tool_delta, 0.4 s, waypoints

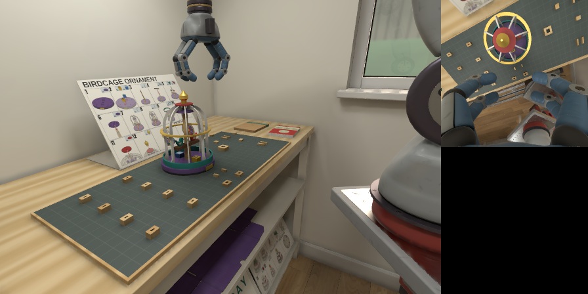R -48 37 651, -1 100 0, 82 1 57, 55, tips 18 -35 136, 18 36 136, -18 36 136, -18 -36 136. Base. Camera 1105, -1 33 95, 100 2 0

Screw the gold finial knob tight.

R439522473500499500505t500498502i500502503m500502503r500497503 B500500500
